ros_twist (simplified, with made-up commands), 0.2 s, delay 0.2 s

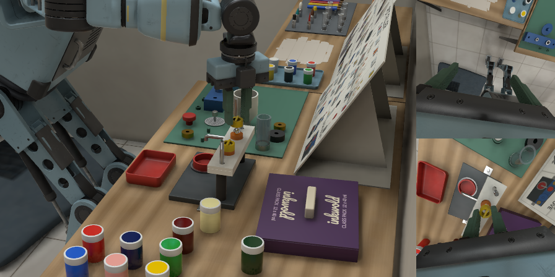R 580 -441 134, 0 0 -100, 78 62 0, 24. L 353 238 356, 0 0 -100, 0 -100 0, 110. Camera 849 -1649 703, -23 86 -45, 96 26 1

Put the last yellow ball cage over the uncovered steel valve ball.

right_twist: {linear: {x: 0.000, y: -0.001, z: -0.031}, angular: {x: 0.00, y: 0.00, z: 0.00}}
right_gripper: {position: 0.018}
left_twist: {linear: {x: 0.000, y: 0.000, z: 0.000}, angular: {x: 0.00, y: 0.00, z: 0.00}}
left_gripper: {position: 0.110}
